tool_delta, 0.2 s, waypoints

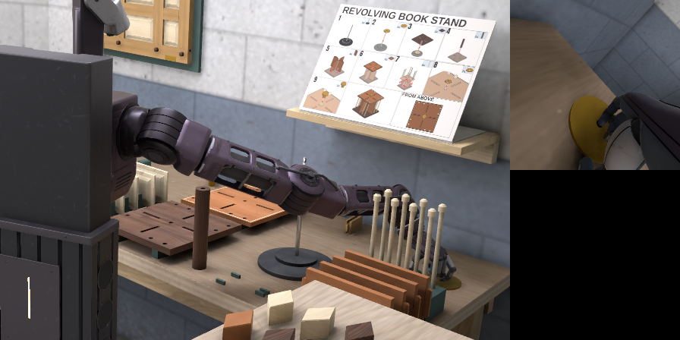R 451 697 1631, 3 100 -1, 87 -3 -50, 28, tips 13 11 91, 13 67 91, 5 37 63, -8 34 55, -18 33 50. Base. Camera 696, 2 27 96, 100 -6 0

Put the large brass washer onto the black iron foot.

R500500501500500500496t500504500i500496501m500500500r500500500l500500500 B500500500
